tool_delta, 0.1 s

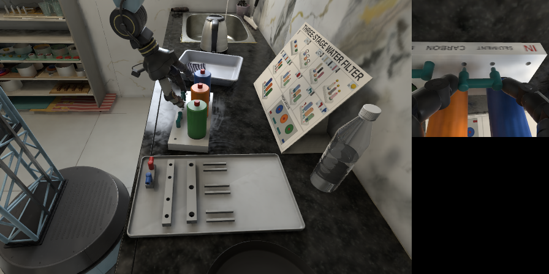R -75 439 675, 46 89 5, 6 -9 99, 53, tips 0 -39 176, 30 95 176, 0 37 178, -30 95 176. Base. Camera 516, 2 69 72, 100 -3 0

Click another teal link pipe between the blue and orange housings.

R504499505500500500485t500520495i500500500m500471491r500500500 B500500500
